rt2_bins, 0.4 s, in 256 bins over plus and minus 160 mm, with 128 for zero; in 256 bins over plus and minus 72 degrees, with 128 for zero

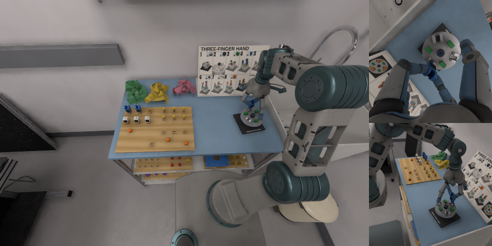R 523 -215 143, 8 -13 -99, -20 97 -14, 21, tips 0 -20 154, 97 0 156, 0 19 156, -98 0 155. Base. Head -2 57. Camera 10 161 731, 55 -2 -83, -3 -100 0

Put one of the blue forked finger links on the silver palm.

0 129 122 124 140 131 128 246 128 128 128 128 128 128 128 128 128 128 128 128 128 128 128 128 128
